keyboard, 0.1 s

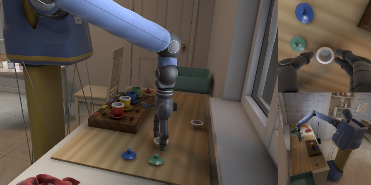R 104 427 762, 0 100 0, -1 0 100, 68, tips 0 -46 177, 15 44 178, -15 45 178. Base. Camera 475, 1 30 95, 100 -4 0

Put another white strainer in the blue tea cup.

> x10
